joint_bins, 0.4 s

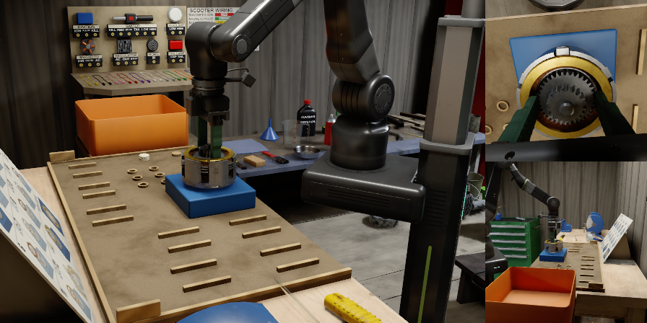R joints -68 31 93 0 56 17, 287 392 1010, 0 0 -100, -78 63 0, 64. Torso joints 500. Base. Camera -251 1359 1357, 41 -86 -32, -90 -43 2

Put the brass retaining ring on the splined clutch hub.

128 128 128 128 128 128 135 128 128 128 128
